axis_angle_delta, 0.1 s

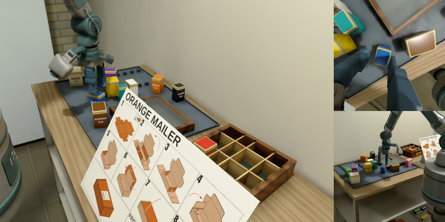R 440 274 96, 0 0 -100, -70 -71 0, 49. Base. Camera 295 -666 565, 38 77 -51, 91 -42 4

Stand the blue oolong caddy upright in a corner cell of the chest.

position: 0.0 0.0 -2.0; rotation: 0.16 -0.99 0.00 0.1
base: 0.0 0.0 0.0
